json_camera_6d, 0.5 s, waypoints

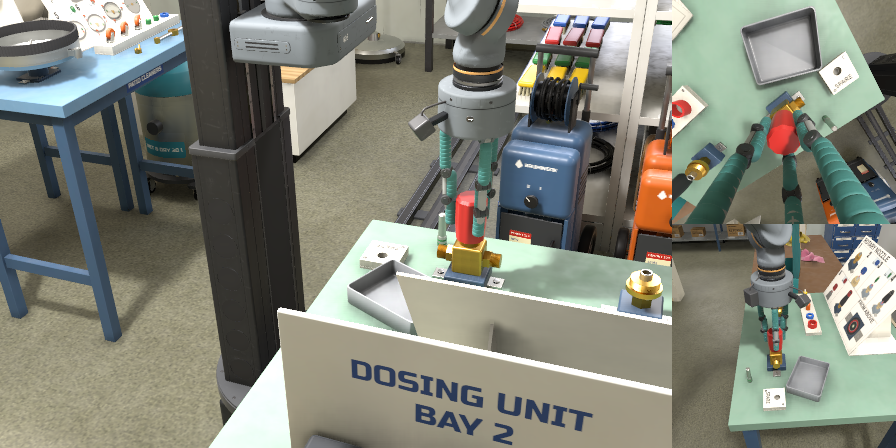R 192 -11 1098, 5 87 50, -95 -12 29, 41. Camera 654, -5 -87 -50
{"arm": {"position": [0.192, -0.011, 1.098], "rotation": [-0.308, 0.486, -0.818, -0.950, -0.116, 0.289], "gripper": 0.041}}

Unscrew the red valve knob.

{"arm": {"position": [0.192, -0.011, 1.098], "rotation": [-0.316, 0.485, -0.816, -0.948, -0.120, 0.296], "gripper": 0.052}}
